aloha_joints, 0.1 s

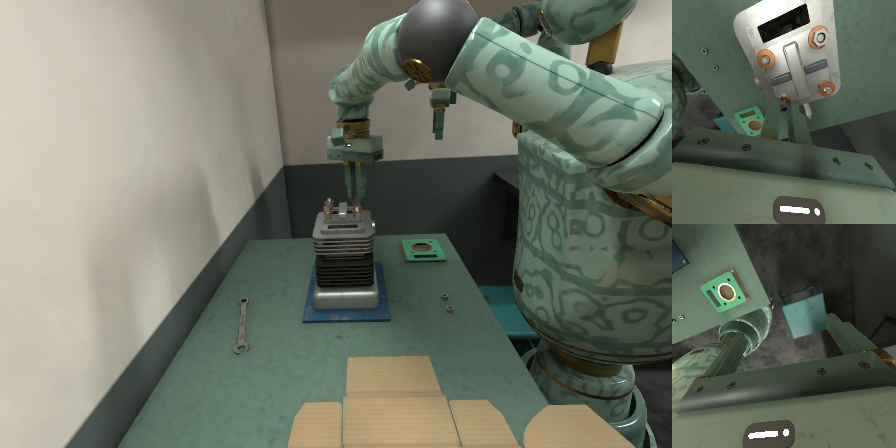R joints 31 142 -18 126 161 -85 35, 301 -412 297, 0 0 -100, 0 -100 0, 110. L joints 132 -2 -117 76 -76 89 104, 491 -46 228, 0 -1 -100, 91 -41 0, 12. Torso joints 281. Base. Camera 380 678 458, 20 -90 -38, -98 -19 -6
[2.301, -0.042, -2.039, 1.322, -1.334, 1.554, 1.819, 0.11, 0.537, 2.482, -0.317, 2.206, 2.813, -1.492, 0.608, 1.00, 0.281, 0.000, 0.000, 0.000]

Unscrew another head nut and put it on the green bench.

[2.320, -0.055, -2.067, 1.316, -1.298, 1.543, 2.312, 0.00, 0.537, 2.482, -0.317, 2.206, 2.813, -1.491, 0.608, 1.00, 0.281, 0.000, 0.000, 0.000]
